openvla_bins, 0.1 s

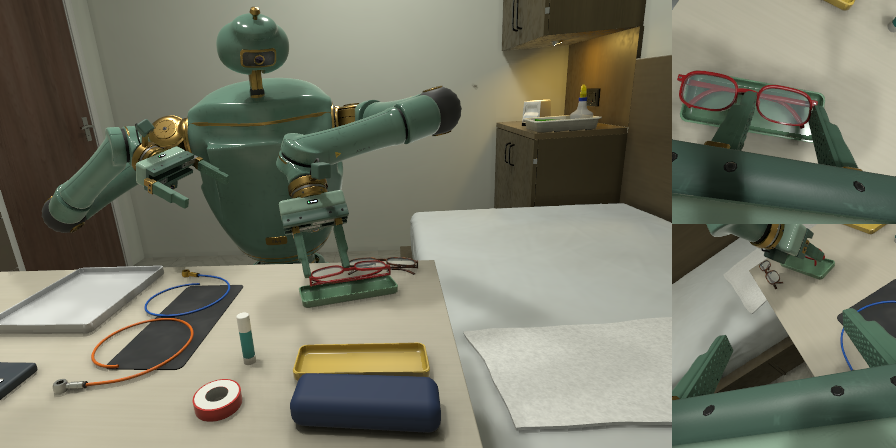R -262 -70 837, 87 45 -22, -43 44 -79, 110. L -16 69 695, 23 92 -33, -97 19 -13, 53. Camera 318, -8 -95 -29

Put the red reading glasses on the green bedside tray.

128 128 128 128 128 128 255 128 128 128 128 128 128 118
